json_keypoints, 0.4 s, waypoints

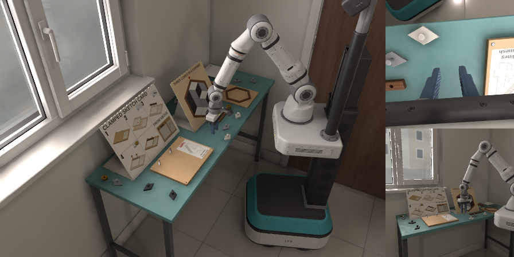R 478 77 69, -1 0 -100, 38 92 0, 30. Base. Camera 413 1506 1231, 10 -77 -63, -99 -12 -1
{"arm": {"points": [479.4, 76.4, 189.2, 468.9, 53.6, 69.3, 488.0, 99.8, 69.2]}, "base": [0.0, 0.0, 0.000]}

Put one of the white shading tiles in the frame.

{"arm": {"points": [419.1, 50.4, 190.5, 399.2, 31.4, 71.1, 418.3, 77.6, 71.0]}}
